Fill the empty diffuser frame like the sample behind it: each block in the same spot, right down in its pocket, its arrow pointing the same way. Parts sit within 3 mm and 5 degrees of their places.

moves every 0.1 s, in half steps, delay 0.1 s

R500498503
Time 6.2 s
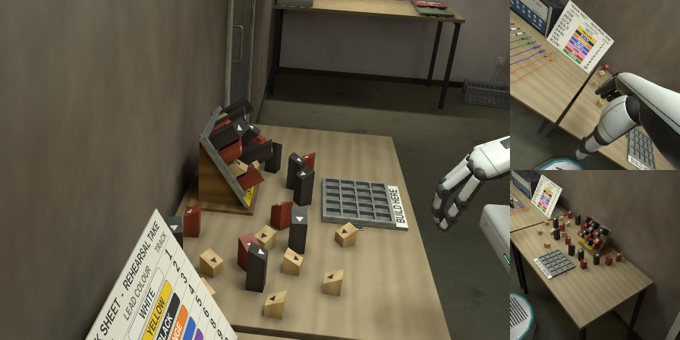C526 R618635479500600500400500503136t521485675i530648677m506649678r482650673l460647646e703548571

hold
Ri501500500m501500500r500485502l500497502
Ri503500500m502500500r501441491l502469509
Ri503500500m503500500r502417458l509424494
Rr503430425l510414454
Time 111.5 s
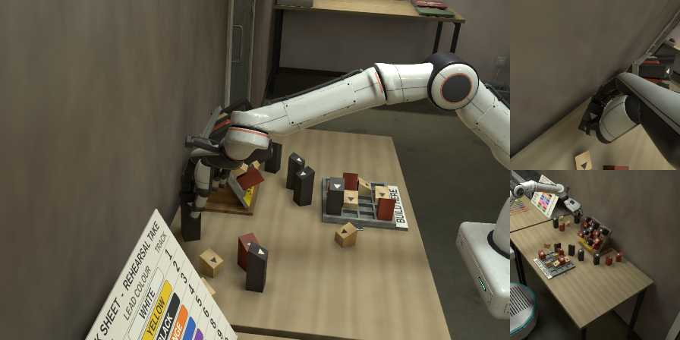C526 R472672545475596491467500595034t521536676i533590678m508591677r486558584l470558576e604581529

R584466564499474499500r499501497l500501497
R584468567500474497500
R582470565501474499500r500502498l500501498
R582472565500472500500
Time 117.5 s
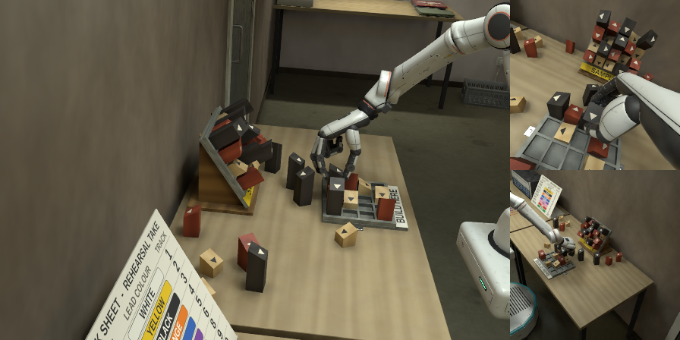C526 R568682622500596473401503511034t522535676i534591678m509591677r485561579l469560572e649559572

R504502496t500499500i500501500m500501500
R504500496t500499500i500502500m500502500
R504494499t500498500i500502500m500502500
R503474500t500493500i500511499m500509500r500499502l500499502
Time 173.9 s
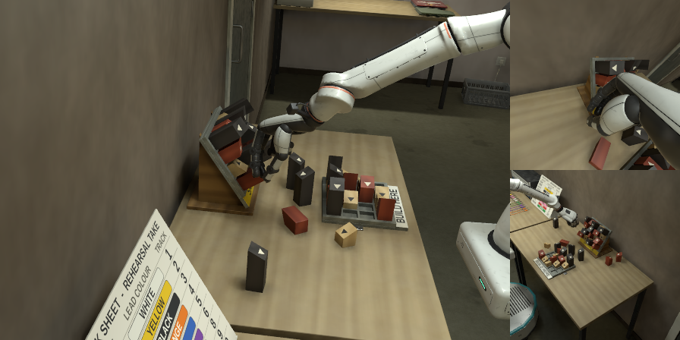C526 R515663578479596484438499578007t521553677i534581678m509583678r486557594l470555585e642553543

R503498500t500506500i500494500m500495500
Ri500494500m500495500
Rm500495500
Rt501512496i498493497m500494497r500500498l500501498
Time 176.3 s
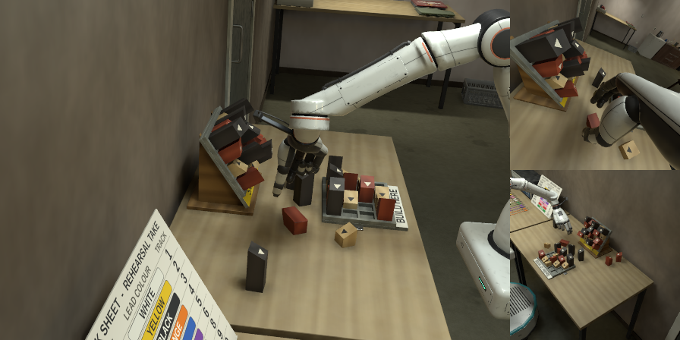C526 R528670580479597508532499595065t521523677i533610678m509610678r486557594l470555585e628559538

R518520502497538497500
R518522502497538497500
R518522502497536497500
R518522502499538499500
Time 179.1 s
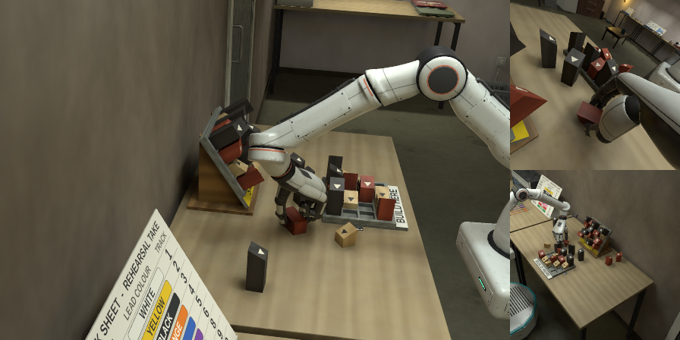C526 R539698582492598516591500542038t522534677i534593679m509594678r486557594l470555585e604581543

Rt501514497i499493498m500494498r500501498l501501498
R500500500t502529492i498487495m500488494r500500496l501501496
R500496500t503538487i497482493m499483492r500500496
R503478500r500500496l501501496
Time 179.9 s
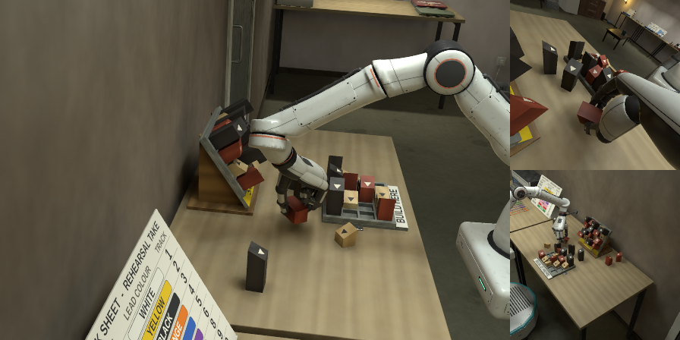C526 R538687582492598516590501544033t522537676i534591678m509592677r486557586l470557578e607577543

R466462499500472500500r500501496l500501497
R460480498501464499500
R462488497500462500500t504537488r499501497l500501498
R466494496500464500500
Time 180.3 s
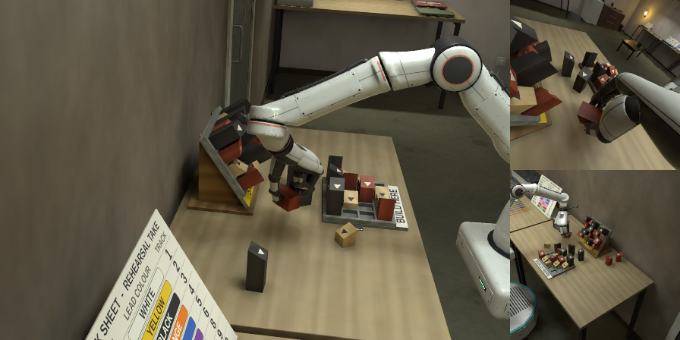C526 R530680582489599513578500562033t521537676i534591678m509592677r486558582l470558574e609575541

R472498496501464501500r499502498l500501498
R476502492501464501500
R479502489500464503500
R483504488500462503500r500502499
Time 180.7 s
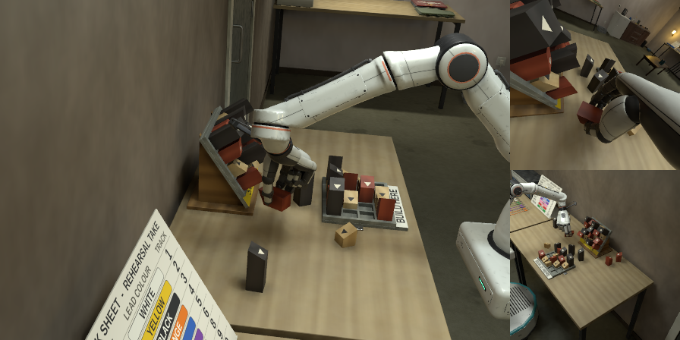C526 R524680581487599510561500579033t522537676i534591678m509592677r486560580l469559572e611573539

R488504490501462501500
R492506488500464500500
R495508486499464501500
R501510483500464503500
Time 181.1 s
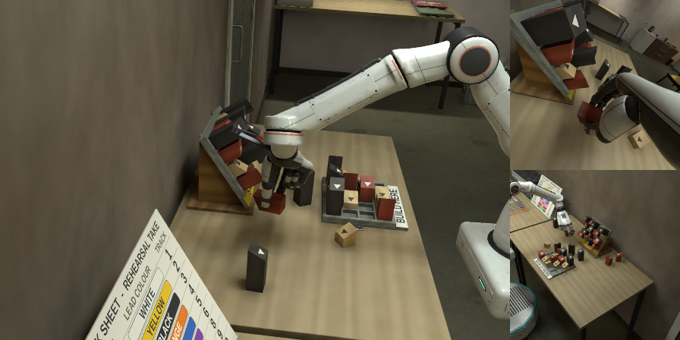C526 R520681577484599505534500594033t522537676i534591678m509592677r486561579l469559572e615569538

R502510482501464501500
R506510480500464500500
R511512479499464501500
R516514477500464503500
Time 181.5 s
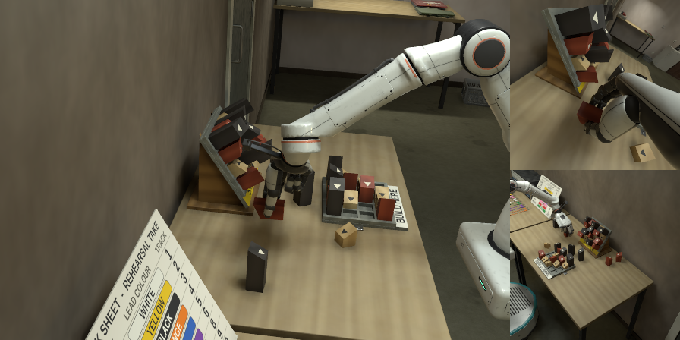C526 R520684574483599501510500599033t522537676i534591678m509592677r486561579l469559572e620565537

R521514475500464500500
R522516474500464500500
R525518474499464501500
R529522473499466501500
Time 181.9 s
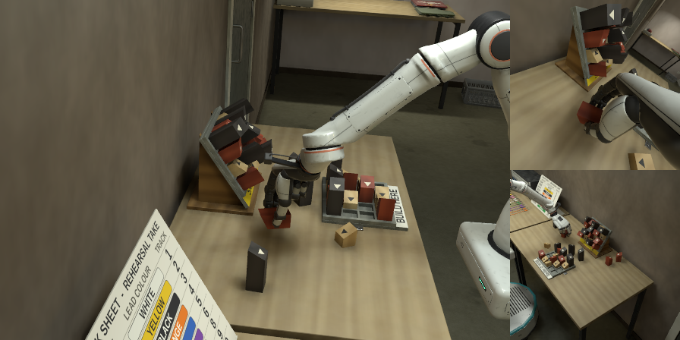C526 R524688568484599497482500598033t522537676i534591678m509592677r486561579l469559572e627560536

R531522474500468500500
R523520481500478500500
R515516489499488501500
R509508495499494501500
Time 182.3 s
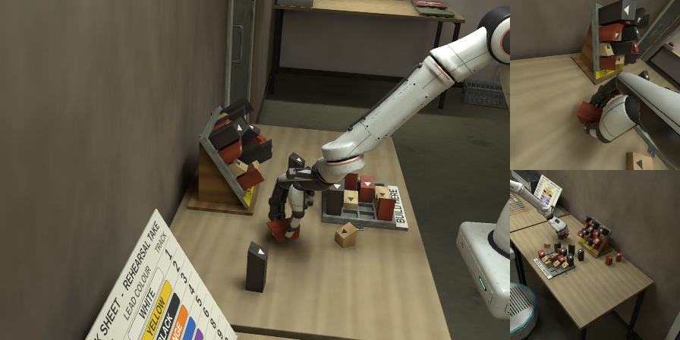C526 R530693562485599493460500591033t522537676i534591678m509592677r486561579l469559572e632557536

hold
hold
R501498501
hold
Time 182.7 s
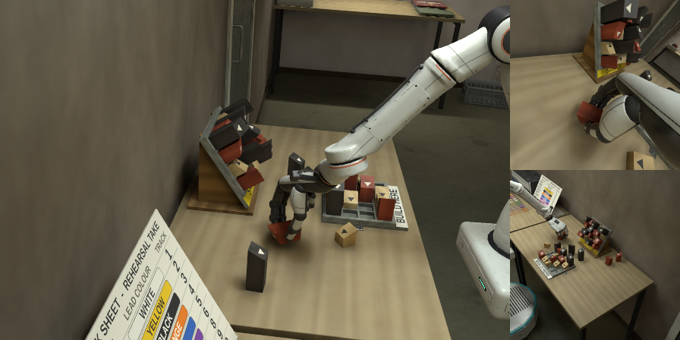C526 R530694562484598492458500591033t522537676i534591678m509592677r486561579l469559572e632557536

hold
R500500503500502497500
R500502503500504494500
R499506501499504493500
R500506500500504494500
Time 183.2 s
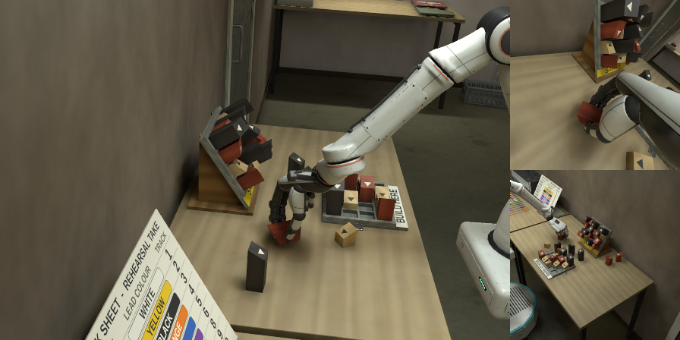C526 R530694562486599493460501591033t522537676i534591678m509592677r486561579l469559572e631558536

hold
hold
hold
R501500501
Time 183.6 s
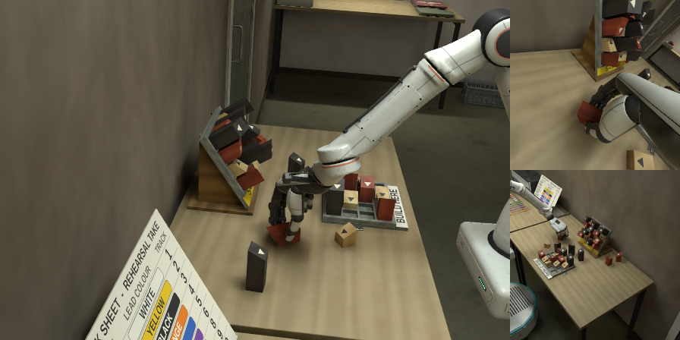C526 R530695562489599493461502592033t522537676i534591678m509592677r486561579l469559572e629559536

R501506501
R501508501
R501508501
R503508500
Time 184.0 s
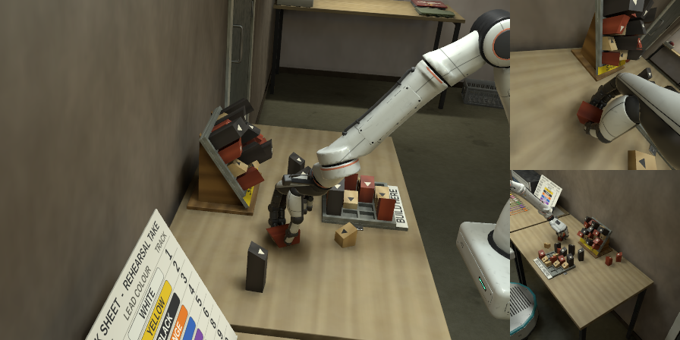C526 R530697562489599493461502592033t522537676i534591678m509592677r486561579l469559572e628559536

R503508500
R503498500
hold
hold
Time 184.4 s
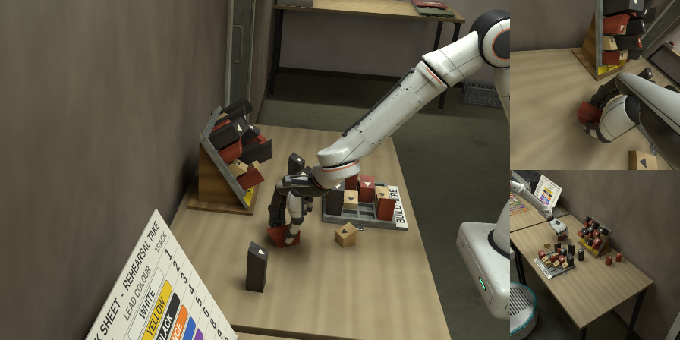C526 R530697562488599493461502592033t522537676i534591678m509592677r486561579l469559572e628559536

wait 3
Rt503529492i498485496m499487496
R503496500t501510498i499495499m500496499
Rt500499500i500501500m500501500
Rt500499500
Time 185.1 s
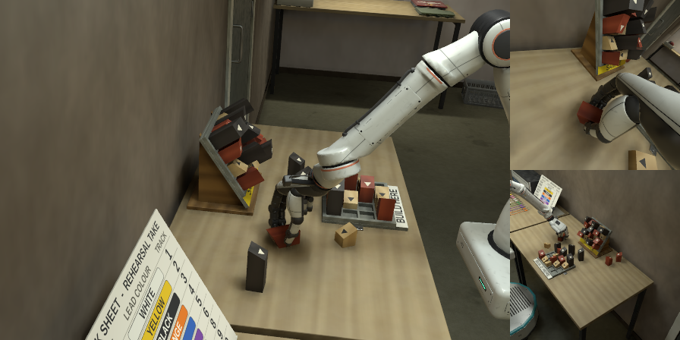C526 R530697562489599493461502592034t522536677i534592678m509593678r486561579l469559572e628559536

R501496499t500499500i500502500m500502500
R501490499t500499500i500502500
R501474501t500495500i500507500m500506500r500499502l500499502
R501454501t500490500i500512500m500511500
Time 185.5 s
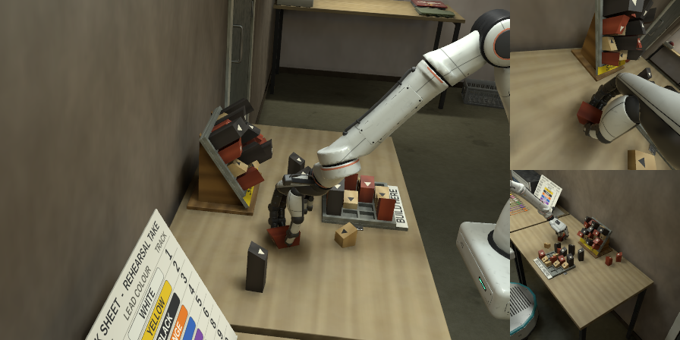C526 R530697562489599493461502592039t521534677i534594678m509595678r486561579l469559572e629559536

R503428500t500489500i500514500m500513500r500497508l501497507
R503408500t500493500r500498506l501498504
R501408501t500498500r500496506l501498508
R500424500500500494500r500497505
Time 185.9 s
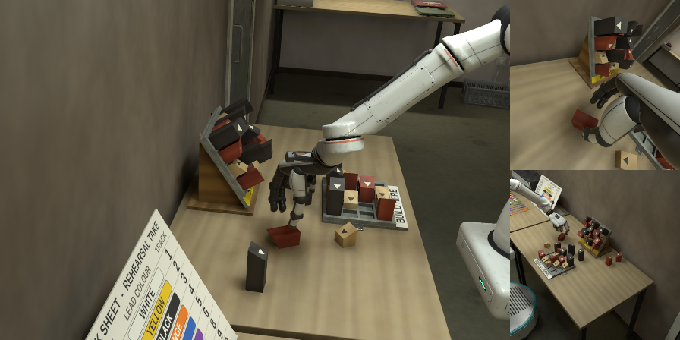C526 R530682562488599493461502592064t521523677i534609678m509608678r486558586l469557578e637555536

R496452498505500485500r500498504l501499505
R492478497509498475500r500500503
R490500495512498469500r500501502l500500502
R489508494515498467500r500501502l500500501
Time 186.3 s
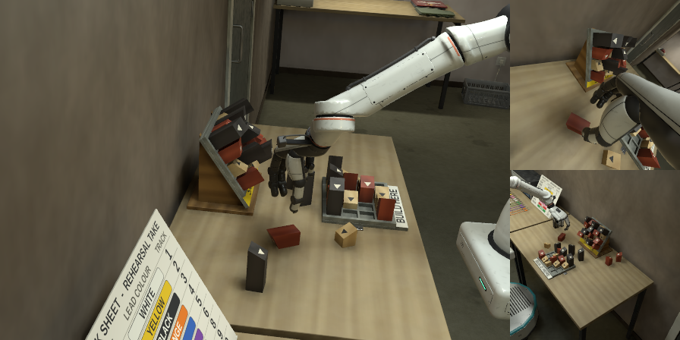C526 R530671562498600497461502592065t521523677i534610678m509609678r486555591l470555584e639554535

R489514494515498467500r500501502
R489518494515498467500
R492524494514498465500
R492526494515498467500
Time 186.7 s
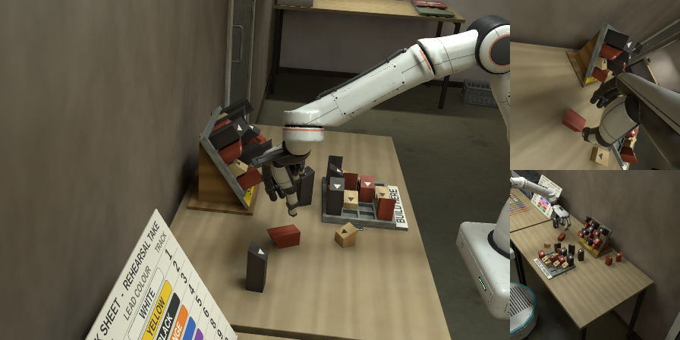C526 R528674561525596510460501592065t521523677i534610678m509609678r486556594l470555585e624562533

R490528495515498467500
R492530497514498468500
R493536495512498469500
R494538497512498472500
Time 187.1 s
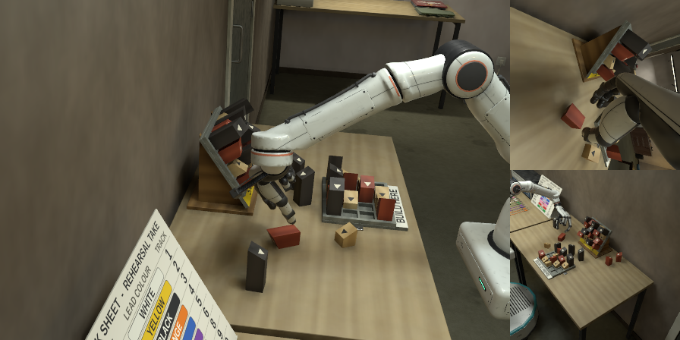C526 R528680561547586520460501591065t521523677i534610678m509609678r486557594l470555585e610574529

R496534498511498479500
R499526499508498488500
R500514500
R501504501
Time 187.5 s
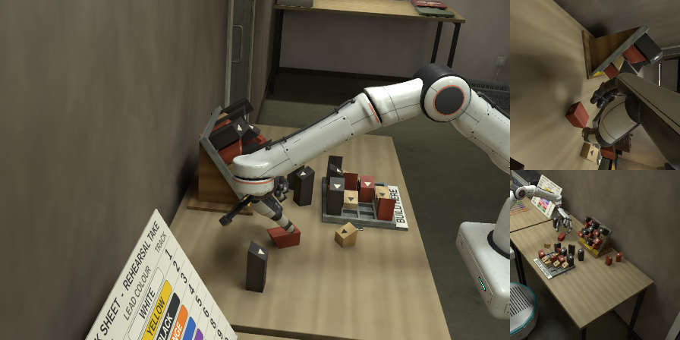C526 R527686560558577527459500591065t521523677i534610678m509609678r486557594l470555585e600586526

hold
hold
hold
R503510500t500505500i500494500m500495500
R501522499
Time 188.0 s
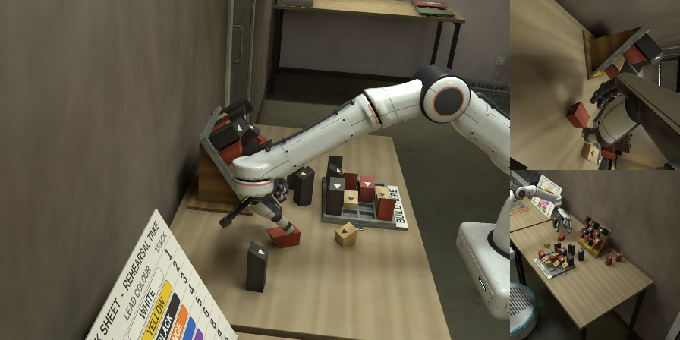C526 R527687560558577527458500591065t521523677i534610678m509609678r486557594l470555585e600586526

R501536499t500505500i500494500m500495500
R500542500t500504500i500494500m500495500
R503538500t500504500i500494500m500495500
R503522500t500504500i500494500m500495500
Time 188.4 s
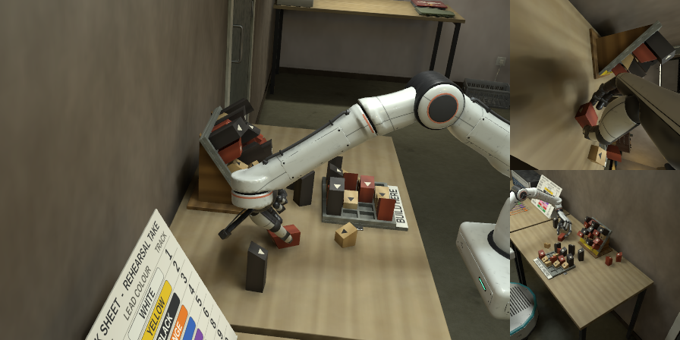C526 R527694560558577527458500591052t521529677i534602678m509603678r486557594l470555585e597590526

R501508501t500505500i500494500m500495500
Rt500505500i500494500m500495500
Rt500505500i500493500m500495500
Rt500505500i500497500m500495500
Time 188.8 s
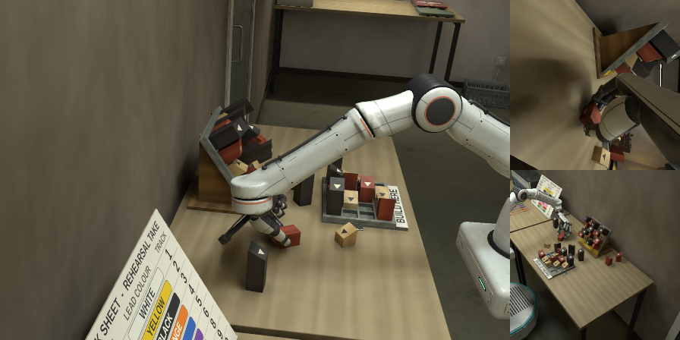C526 R527697560558577527458500591039t522535677i534594679m509595678r486557594l470555585e596592526

Rt500500499i500499500m500494500
Rt500509498i499494498m500497498
Rt501523494i498487496m500491496r500501497l501501497
Rt503537489i497482494m499486493r500500496l501501496
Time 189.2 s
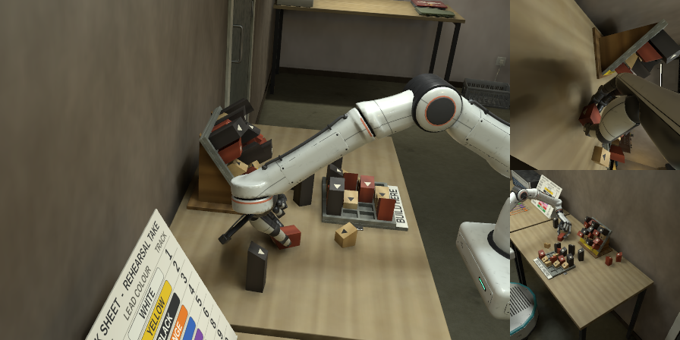C526 R527697560558577527458500591036t521535677i534592678m509593678r486557594l470555585e597591526

R503494500t504539487i497480494m499484493r500500496
R503476500m499483493r500500496l501501496
R503452503499500501500r500500496
R508432520497496506500t504537488r500500496l501501497
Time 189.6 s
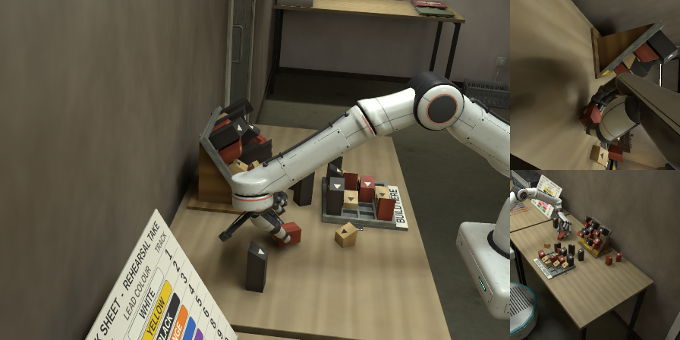C526 R527694560558577527458500591033t521537676i534592678m509592678r486557588l470557579e597590526

R517422539495492513500r499501496l500501497
R526426558491488519500
R531438566488484522500r499501496l500501497
R538444576485480525500
